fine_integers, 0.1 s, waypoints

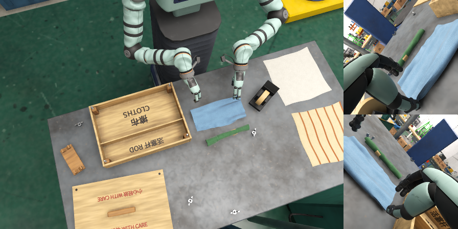R 444 -103 953, 17 2 -98, 98 11 17, 30, tips 13 18 104, 18 61 105, 3 60 105. L 471 90 938, 15 -3 -99, -95 28 -15, 63, tips 13 -2 104, 18 -77 105, 3 -77 105. Base. Camera 849 -361 2091, -29 10 -95, 31 95 1
44355,-10349,95254,20076,22583,2031,3018,1274,1793,10438,1787,6094,10536,334,6049,10524,47091,9017,93791,-18209,24276,-1732,6293,1264,-187,10423,1752,-7741,10546,328,-7740,10544,0,0,0

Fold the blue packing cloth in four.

42888,-11497,96300,18984,23579,2095,2979,1295,1805,10431,1786,6059,10493,337,6056,10521,48237,7850,93166,-14810,26888,-1482,6464,1270,-58,10412,1746,-7757,10530,332,-7830,10537,-9,-1,-4
